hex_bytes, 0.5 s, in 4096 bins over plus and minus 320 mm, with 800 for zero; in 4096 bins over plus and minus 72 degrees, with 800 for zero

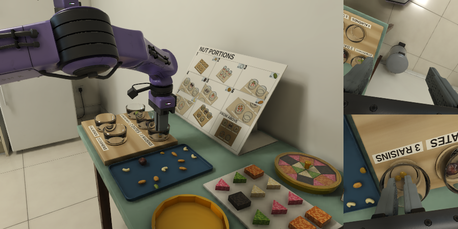R -25 366 701, 0 100 0, -45 0 90, 16. L -351 110 891, 0 100 0, -68 0 73, 94. Base. Camera 413, 1 41 91, 100 -3 0

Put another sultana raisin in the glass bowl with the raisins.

7FD7F372E800800800D57800800800800800800000800800800
